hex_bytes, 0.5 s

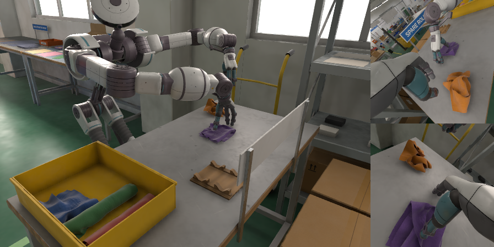R 198 584 1251, -9 99 -11, 62 15 77, 119, tips 22 -14 152, 30 126 155, 6 130 155. L 251 441 1514, -1 100 0, -20 0 98, 30, tips 22 -33 153, 30 -83 154, 6 -83 154. Base. Camera 1465, 0 42 91, 100 -1 0

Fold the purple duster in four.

7DE8826A86938097FB00080080080080080080080180C7FD800800800800800800BF7800800800800800800800800800800800800
